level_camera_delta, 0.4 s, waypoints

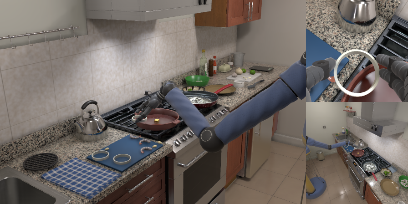R -102 742 1915, -71 70 11, 8 -8 99, 81, tips 0 -53 177, 15 46 178, -15 55 178. Base. Camera 1780, -1 32 95, 100 3 0

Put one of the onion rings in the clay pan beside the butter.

R531513571500493500484t500504500i500499500m500495500 B500500500
